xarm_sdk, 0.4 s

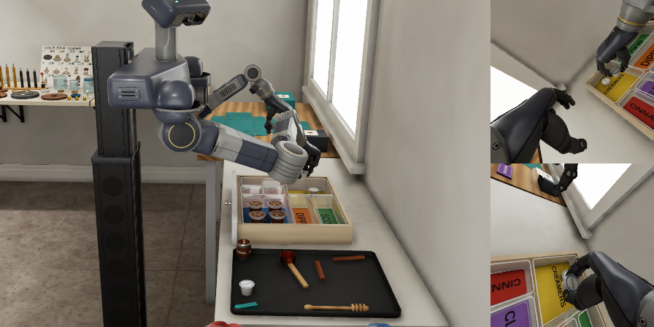R 462 232 888, 1 1 -100, 71 71 1, 22, tips 15 28 124, 24 64 125, 7 65 125, -10 43 56, -22 42 51. L 397 421 982, 0 0 -100, -97 26 0, 70, tips 15 -4 124, 24 -89 126, 6 -89 125, -10 -40 66, -21 -39 60. Base. Camera 211 -1525 1531, 3 94 -33, 100 -2 2
right.set_servo_cartesian([462.3, 231.9, 888.1, 179.2, -0.1, 135.0])
right.set_gripper_position(194)
right.move_thumb(14.7, 27.7, 124.2)
right.move_index(24.1, 64.3, 125.1)
right.move_middle(6.6, 64.9, 125.0)
right.move_ring(-10.2, 42.7, 55.6)
right.move_little(-21.9, 42.0, 51.0)
left.set_servo_cartesian([397.3, 421.4, 981.8, -180.0, 0.0, -105.0])
left.set_gripper_position(624)
left.move_thumb(15.0, -3.9, 124.5)
left.move_index(24.0, -89.3, 125.7)
left.move_middle(6.3, -89.4, 125.3)
left.move_ring(-9.6, -40.3, 66.0)
left.move_little(-21.4, -39.4, 59.5)
base.move(0.0, 0.0, 0.0)

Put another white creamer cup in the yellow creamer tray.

right.set_servo_cartesian([455.4, 265.1, 872.7, 180.0, -0.2, 135.0])
right.set_gripper_position(61)
right.move_thumb(15.7, 37.2, 121.2)
right.move_index(22.7, 59.8, 123.8)
right.move_middle(6.4, 60.6, 123.9)
right.move_ring(-10.3, 42.9, 55.1)
right.move_little(-21.4, 41.5, 51.4)
left.set_servo_cartesian([397.3, 421.1, 982.2, -179.9, 0.0, -105.0])
left.set_gripper_position(625)
left.move_thumb(15.1, -3.8, 124.4)
left.move_index(24.0, -89.5, 125.7)
left.move_middle(6.2, -89.9, 125.2)
left.move_ring(-9.7, -40.4, 66.2)
left.move_little(-21.2, -39.4, 59.5)
base.move(-0.2, 0.1, 0.0)
